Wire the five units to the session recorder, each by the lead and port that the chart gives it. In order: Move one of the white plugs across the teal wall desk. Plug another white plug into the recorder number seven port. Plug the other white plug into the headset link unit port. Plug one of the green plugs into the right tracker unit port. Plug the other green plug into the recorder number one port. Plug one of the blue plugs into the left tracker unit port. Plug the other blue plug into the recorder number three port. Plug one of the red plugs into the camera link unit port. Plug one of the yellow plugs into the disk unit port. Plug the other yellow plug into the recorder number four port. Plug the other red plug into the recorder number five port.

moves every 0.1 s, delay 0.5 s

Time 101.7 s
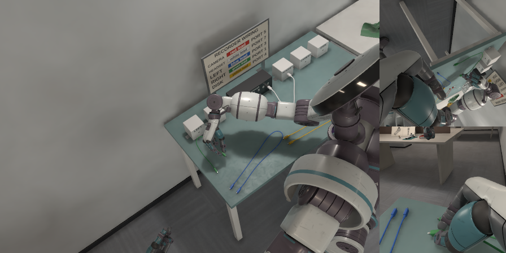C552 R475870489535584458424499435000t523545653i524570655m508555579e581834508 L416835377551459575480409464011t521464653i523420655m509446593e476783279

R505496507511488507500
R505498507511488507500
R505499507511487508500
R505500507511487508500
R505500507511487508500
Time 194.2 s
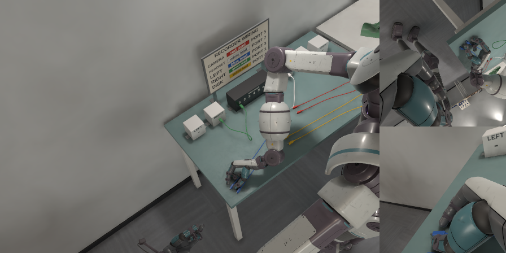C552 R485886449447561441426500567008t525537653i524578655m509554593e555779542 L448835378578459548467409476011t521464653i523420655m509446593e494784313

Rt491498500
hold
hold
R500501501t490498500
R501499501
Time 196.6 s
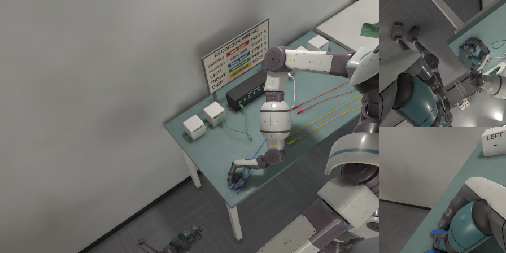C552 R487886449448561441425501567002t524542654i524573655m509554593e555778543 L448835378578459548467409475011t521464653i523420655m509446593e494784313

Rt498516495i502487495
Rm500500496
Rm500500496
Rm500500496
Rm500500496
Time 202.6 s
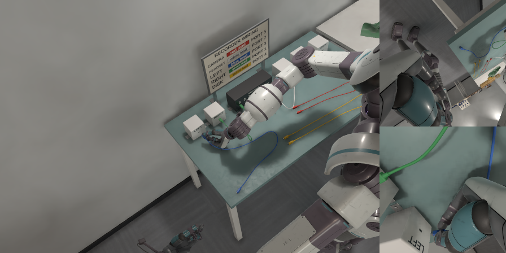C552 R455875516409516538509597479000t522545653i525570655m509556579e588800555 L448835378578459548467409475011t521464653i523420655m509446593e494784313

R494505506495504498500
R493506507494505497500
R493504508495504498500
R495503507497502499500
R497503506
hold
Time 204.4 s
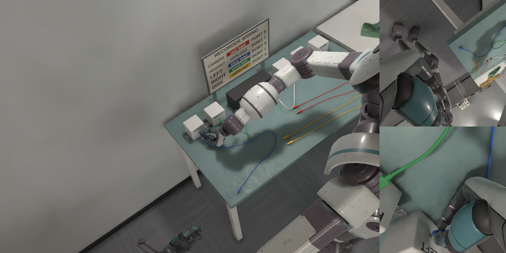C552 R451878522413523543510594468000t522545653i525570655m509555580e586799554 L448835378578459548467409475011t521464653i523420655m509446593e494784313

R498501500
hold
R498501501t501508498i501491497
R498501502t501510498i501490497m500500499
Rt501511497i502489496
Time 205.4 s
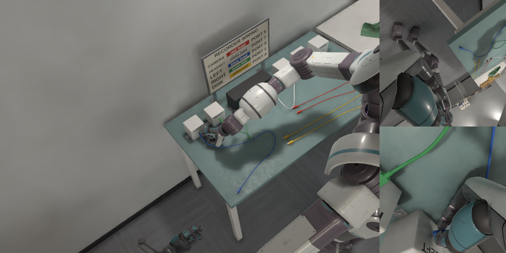C552 R450879522412523543509594468000t521545653i524570655m509555579e585800553 L448835378578459548467409475011t521464653i523420655m509446593e494784313

R497501504i503480492m500501500
R497501505499500501500t503519493i503479492
R498501506498500503500
R499501506497500505500
R499501507496500506500
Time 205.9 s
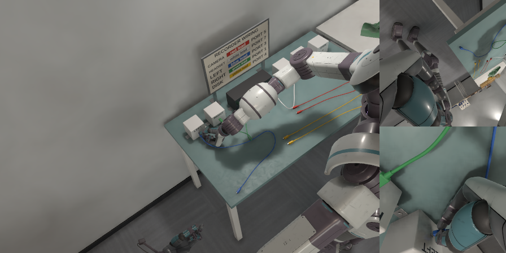C552 R450879523412523543509594468000t521547653i525570655m509555579e585799553 L448835378578459548467409475011t521464653i523420655m509446593e494784313

R499500506
R499500505499500502500
hold
hold
hold
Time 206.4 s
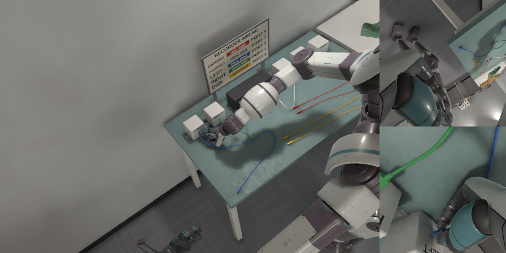C552 R450880523412521542506594465000t519548653i526570656m509556579e588801553 L448835378578459548467409475011t521464653i523420655m509446593e494784313

R497499504501501499500
R497498505502501498500
R497498506500500501500
R498499506497500504500
R499499507495501507500
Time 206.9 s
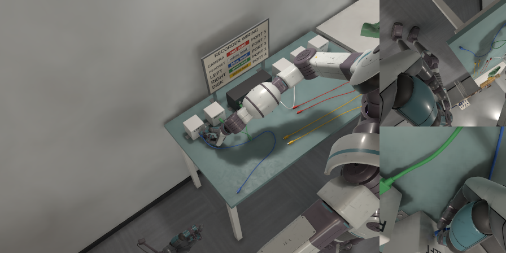C552 R450880524411519541502593463000t518548652i526570656m509556579e590802554 L448835378578459548467409475011t521464653i523420655m509446593e494784313

R499499507495501508500
R499499506497500506500
R498499505500500502500
R497499504505500495500
R496499503508501491500
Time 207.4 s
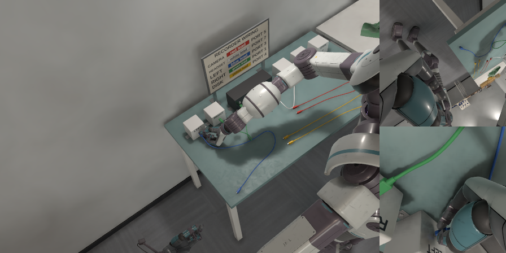C552 R451879524411518541501592462000t518549652i526570656m509556579e591802554 L448835378578459548467409475011t521464653i523420655m509446593e494784313

R496499503506501493500
hold
hold
hold
R498500503t506514496i502481493m500499501
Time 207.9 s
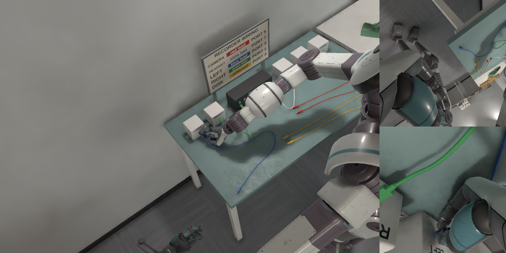C552 R451879525410515540498591460000t517549652i526570656m509556579e593803554 L448835378578459548467409475011t521464653i523420655m509446593e494784313

Rt505505498i500491496m500499506
R499500502t504494501i499502499m500500507
R499500501500500499500t504491501i498506499m500499510
R500500499501498498500t504491501i499507499m500499509
R500499497503497497500i499505500m500500503
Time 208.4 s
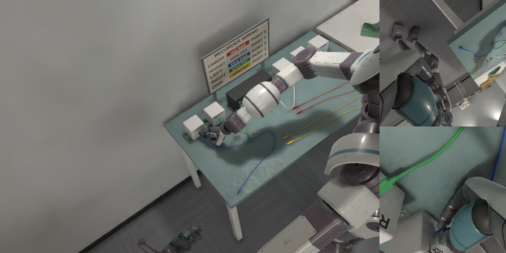C552 R451879525411519541503593464000t517549652i526570656m509556579e589801554 L448835378578459548467409475011t521464653i523420655m509446593e494784313

R500499496505496496500m500500503
R500499495505495496500i500500501
R501500495505494495500t499501500i500499500
R501500496505494495500
R500499496505495496500
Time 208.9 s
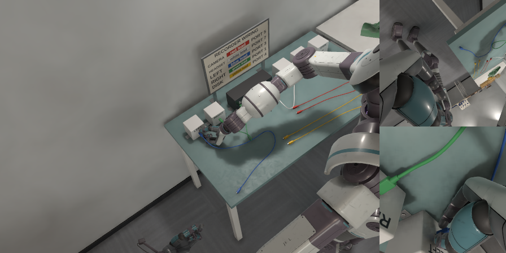C552 R451880525411520541505594465003t521541653i524575654m509554590e589800554 L448835378578459548467409475011t521464653i523420655m509446593e494784313

R501500495504495495500
R500499496504495495500
R500499497504496496500
hold
hold
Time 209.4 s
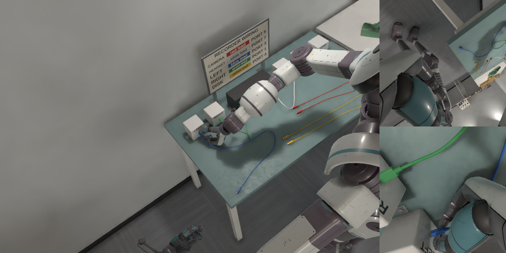C552 R451879522409523534515596475007t522538653i524577655m509554593e585796555 L448835378578459548467409475011t521464653i523420655m509446593e494784313

R499499500500500500500
hold
hold
hold
hold
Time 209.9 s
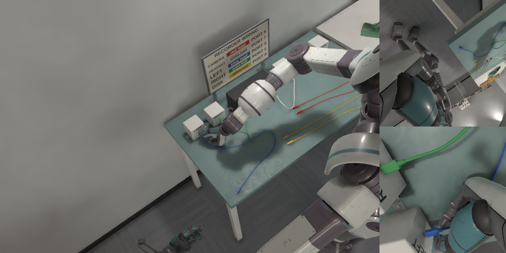C552 R451880520408528529523596483006t521539653i524577655m509554593e582793555 L448835378578459548467409475011t521464653i523420655m509446593e494784313

hold
R499503500499500502500t500501500i500499500
R499506500498500503500t500504500i500496500
R500505500498500503500t500504500
R500502500498500503500t500504500i501495500
R499502500t500504500i501495500
R499502501499500502500t500504500i501495500
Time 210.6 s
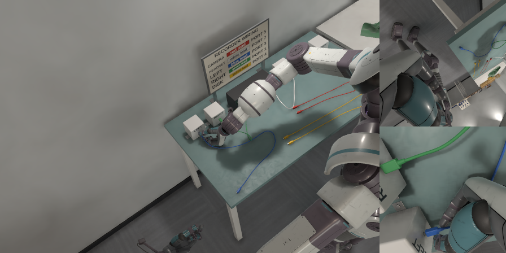C552 R451880520408527529523596483006t521539653i524577655m509554593e582793555 L448835378578459548467409475011t521464653i523420655m509446593e494784313

R499502501t500499500i500499500
R499502501t501507498i501493498m500501499
Rt501513496i502487495m500500497
Rt502518495i503483494m500500496
Rm500500496
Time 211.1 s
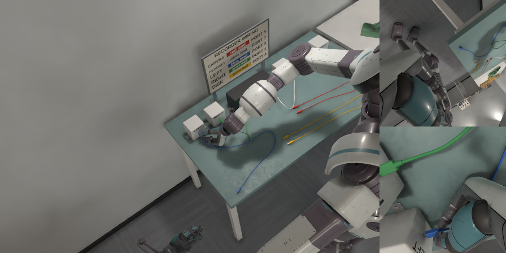C552 R451881520407525528519596479000t521544653i525571655m509553592e584795555 L448835378578459548467409475011t521464653i523420655m509446593e494784313

Rm500500496
Ri502483494m500500496
R499500501m500500496
R499498502
R499496504t503517494m500500496
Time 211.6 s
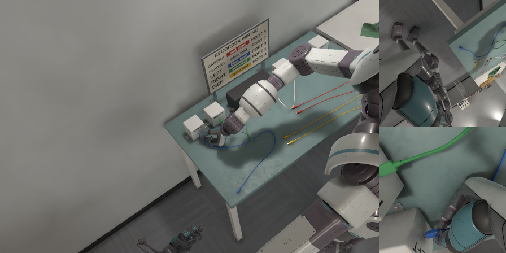C552 R451881520407524528518596479000t521546653i525569655m509553588e584795555 L448835378578459548467409475011t521464653i523420655m509446593e494784313

R499495506
R499495507501500499500
R497496507m500502498
R496497508
R495499509
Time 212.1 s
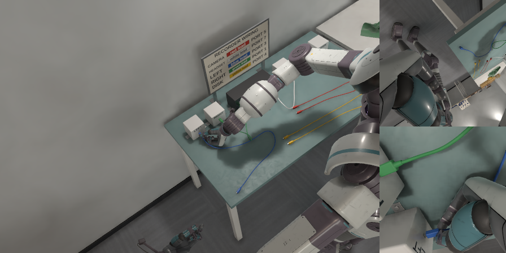C552 R451881520407523528518596479000t520547653i524569655m509554583e584795555 L448835378578459548467409475011t521464653i523420655m509446593e494784313

R494499510
hold
hold
hold
hold
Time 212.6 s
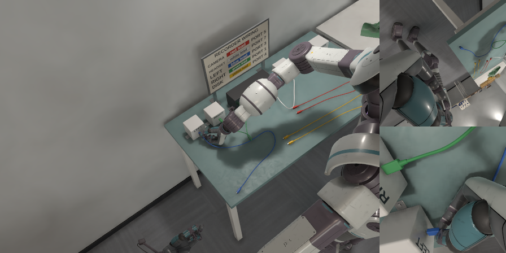C552 R451879521407524527519596479000t520548653i524569655m509555579e584794557 L448835378578459548467409475011t521464653i523420655m509446593e495784313

hold
R498500504
R500500502
R500501500
R501501499500500500500
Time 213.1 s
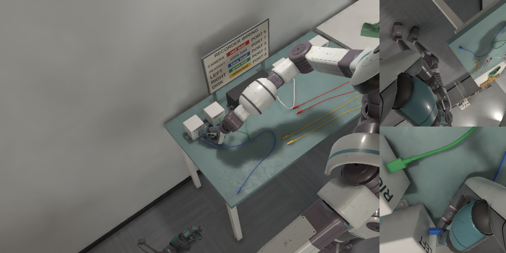C552 R450878522407524527519596480000t517549652i524571656m509556579e584793557 L448835378578459548467409475011t521464653i523420655m509446593e494784313

hold
L500500500
hold
hold
R500500501
